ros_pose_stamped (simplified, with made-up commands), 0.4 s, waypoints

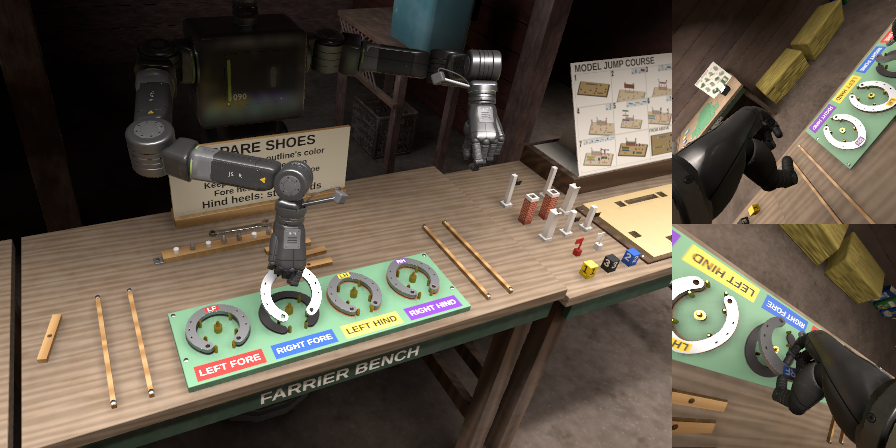R 526 -69 111, -43 -3 -90, 89 -20 -42, 7, tips 18 31 106, 18 62 109, 7 45 63, -10 43 56, -22 42 51. L 524 367 302, 0 -1 -100, -94 34 0, 19, tips 17 -23 106, 17 -71 108, 6 -44 74, -10 -40 66, -22 -39 59. Base. Camera 1396 -405 920, -72 37 -59, 40 91 7
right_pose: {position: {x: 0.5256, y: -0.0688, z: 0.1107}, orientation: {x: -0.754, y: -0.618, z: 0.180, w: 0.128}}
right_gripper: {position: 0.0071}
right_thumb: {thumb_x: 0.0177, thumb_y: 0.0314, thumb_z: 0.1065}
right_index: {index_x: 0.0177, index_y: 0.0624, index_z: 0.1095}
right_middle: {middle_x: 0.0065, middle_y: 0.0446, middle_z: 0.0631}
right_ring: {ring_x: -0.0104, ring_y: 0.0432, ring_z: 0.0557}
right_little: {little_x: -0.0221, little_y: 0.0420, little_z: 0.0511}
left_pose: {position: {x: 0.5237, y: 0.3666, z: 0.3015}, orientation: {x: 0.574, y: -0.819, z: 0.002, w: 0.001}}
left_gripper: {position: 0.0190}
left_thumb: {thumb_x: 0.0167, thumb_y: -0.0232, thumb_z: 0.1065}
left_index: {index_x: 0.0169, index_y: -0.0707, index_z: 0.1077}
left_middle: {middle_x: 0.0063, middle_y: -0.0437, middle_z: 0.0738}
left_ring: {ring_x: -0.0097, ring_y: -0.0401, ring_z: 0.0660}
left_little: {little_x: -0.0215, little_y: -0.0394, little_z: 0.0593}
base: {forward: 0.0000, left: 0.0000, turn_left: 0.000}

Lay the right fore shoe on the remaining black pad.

right_pose: {position: {x: 0.5199, y: -0.0662, z: 0.0706}, orientation: {x: -0.755, y: -0.629, z: 0.151, w: 0.111}}
right_gripper: {position: 0.0000}
right_thumb: {thumb_x: 0.0211, thumb_y: 0.0541, thumb_z: 0.0941}
right_index: {index_x: 0.0246, index_y: 0.0359, index_z: 0.0860}
right_middle: {middle_x: 0.0065, middle_y: 0.0442, middle_z: 0.0632}
right_ring: {ring_x: -0.0106, ring_y: 0.0435, ring_z: 0.0553}
right_little: {little_x: -0.0217, little_y: 0.0420, little_z: 0.0513}
left_pose: {position: {x: 0.5235, y: 0.3667, z: 0.3016}, orientation: {x: 0.575, y: -0.818, z: 0.002, w: 0.001}}
left_thumb: {thumb_x: 0.0164, thumb_y: -0.0226, thumb_z: 0.1073}
left_index: {index_x: 0.0169, index_y: -0.0708, index_z: 0.1078}
left_middle: {middle_x: 0.0063, middle_y: -0.0438, middle_z: 0.0739}
left_ring: {ring_x: -0.0097, ring_y: -0.0402, ring_z: 0.0655}
left_little: {little_x: -0.0213, little_y: -0.0393, little_z: 0.0589}
base: {forward: 0.0000, left: -0.0001, turn_left: 0.000}
